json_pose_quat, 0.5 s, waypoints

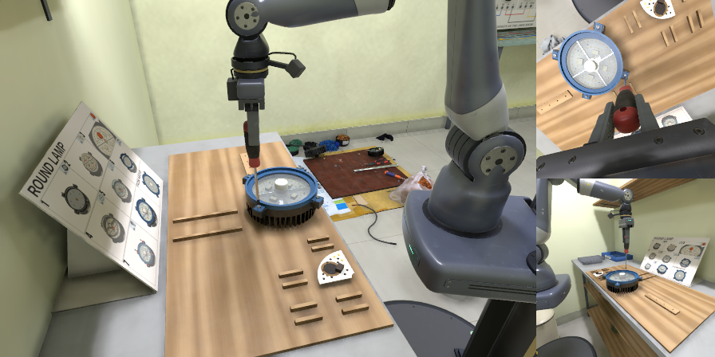R 520 64 251, 0 0 -100, -17 98 0, 31. Camera 384 696 545, 15 -84 -52, -99 -16 -2
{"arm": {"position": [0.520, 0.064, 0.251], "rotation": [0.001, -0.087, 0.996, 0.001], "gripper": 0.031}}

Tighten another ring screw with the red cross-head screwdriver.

{"arm": {"position": [0.518, 0.066, 0.251], "rotation": [-0.001, -0.603, 0.797, 0.002], "gripper": 0.022}}
